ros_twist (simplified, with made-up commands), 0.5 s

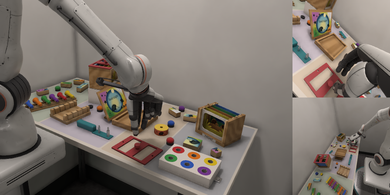R 371 -284 98, 1 1 -100, 97 26 1, 32, tips 21 40 176, 34 93 178, 9 93 178, -14 57 94, -30 55 85. Base. Camera -362 -746 581, 79 47 -39, 53 -85 5

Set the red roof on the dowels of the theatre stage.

twist: {linear: {x: -0.004, y: 0.003, z: -0.042}, angular: {x: 0.00, y: 0.00, z: 0.01}}
gripper: {position: 0.031}
thumb: {thumb_x: 0.000, thumb_y: 0.000, thumb_z: 0.000}
index: {index_x: 0.000, index_y: 0.000, index_z: 0.000}
middle: {middle_x: 0.000, middle_y: 0.000, middle_z: 0.000}
ring: {ring_x: 0.000, ring_y: 0.000, ring_z: 0.000}
little: {little_x: 0.000, little_y: 0.000, little_z: 0.000}
cmd_vel: {linear: {x: 0.000, y: 0.000}, angular: {z: 0.000}}
